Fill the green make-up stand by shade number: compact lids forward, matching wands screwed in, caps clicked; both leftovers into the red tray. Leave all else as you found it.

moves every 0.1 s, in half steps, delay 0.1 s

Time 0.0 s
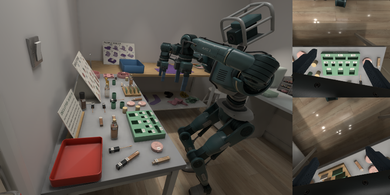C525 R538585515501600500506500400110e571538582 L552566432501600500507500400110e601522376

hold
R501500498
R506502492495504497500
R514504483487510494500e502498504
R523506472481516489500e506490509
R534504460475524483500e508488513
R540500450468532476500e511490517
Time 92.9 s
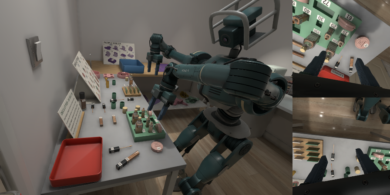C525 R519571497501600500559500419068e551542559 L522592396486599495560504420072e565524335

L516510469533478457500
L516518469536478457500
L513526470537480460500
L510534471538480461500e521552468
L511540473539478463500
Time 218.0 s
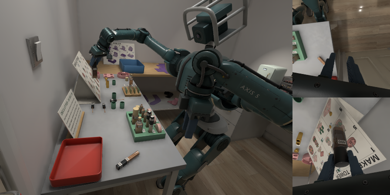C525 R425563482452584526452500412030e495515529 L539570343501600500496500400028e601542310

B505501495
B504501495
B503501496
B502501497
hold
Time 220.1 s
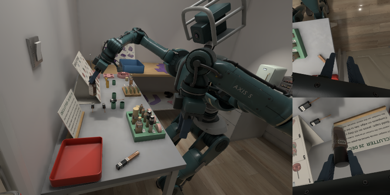C525 R438574430447584489520500402030e486517506 L536570342501600500494500400028e597542308

R530520390500458500500e488512439
R532520391499458502500e492512437
R533520390499458502500e492520437
R534520391498458499500e493526435
R533520392498458499500e497526433
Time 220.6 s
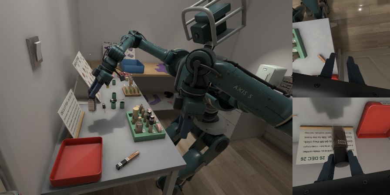C525 R448580397457584468559499419030e484522489 L536570342501600500494500400028e597542308

R533520392500456500500e500530428
R532522394499458502500e504534426
R530526400499462502500
R521532432500474500500
R511534466500486500500
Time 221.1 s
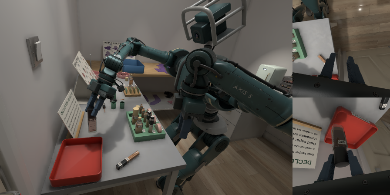C525 R456587371471584455583499445030e485531470 L536571342501600500494500400028e597542308

R502524489
hold
R499500502500500500500
hold
hold
R499512502
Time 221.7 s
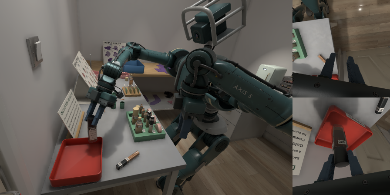C525 R457590370472584454585499447030e485534469 L536570342501600500494500400028e597542308

R499528502
R499546502
R502556501e498522496
R502552501
R500534500
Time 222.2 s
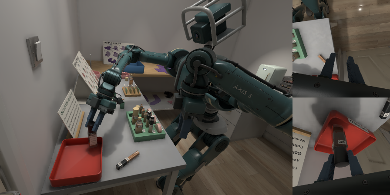C525 R457601370472584454585499447030e484539468 L536570342501600500494500400028e597542308

R500516500
R500504500
hold
hold
R500502500500500500518
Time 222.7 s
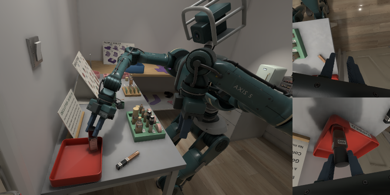C525 R457604370472584454585499447030e484540468 L536570342501600500494500400028e597542308

hold
hold
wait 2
R500500500
R500490500
R500474500
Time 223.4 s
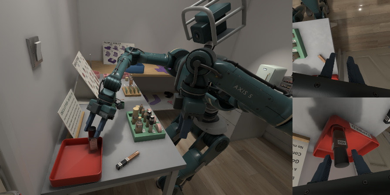C525 R457604370472584454585499447048e484540468 L536570342501600500494500400028e597542308

R498448506500502500500
R495422511500508500500e502456511
R484432535501526498475e503448521
R472472570502552497500e501454532
R463508595502568494500e497468537
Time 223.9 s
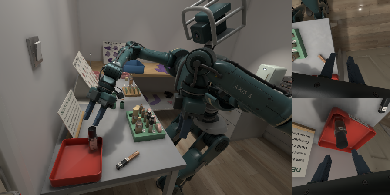C525 R453590378464585461572499431036e484530473 L536571342501600500494500400028e597542308

R460522603502574494500
R460526603502574497500
R462526604502574497500
R465526604503574495500e497498519
R466528605503576495500e497500515
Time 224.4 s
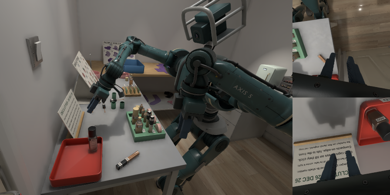C525 R443596406451587493511499401023e483527481 L536570342501600500494500400028e597542308

R467526603501576496500e495506518
R467526603498574496500e493512524
R468526602498574496500e494514523
R471526601498574496500e493518522
R471526601498574496500e493520524
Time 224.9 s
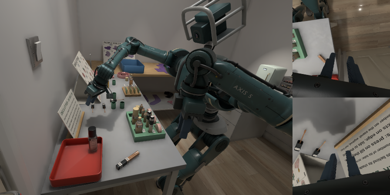C525 R435603431460589522450499413023e481530487 L536571342501600500494500400028e597542308

R471524601498574496500
R473528598498572496500
R477530593498570496500
R482534574499556497500
R489538541500532500500
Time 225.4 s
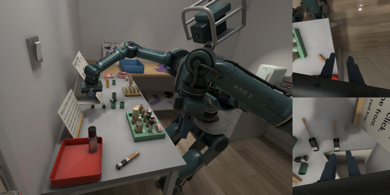C525 R427610458485591540407500464023e480538493 L536570342501600500494500400028e597542308

R494530516500512500500
R498514503
hold
hold
hold
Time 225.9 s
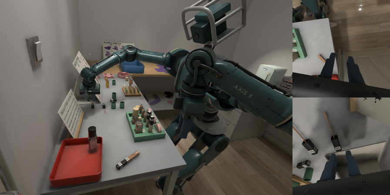C525 R427615461489591541404501472023e479541493 L536570342501600500494500400028e597542308

R508506503
R515516503499498502500e501492510
R511524502e498504503
R503528499e499512497
R500534500
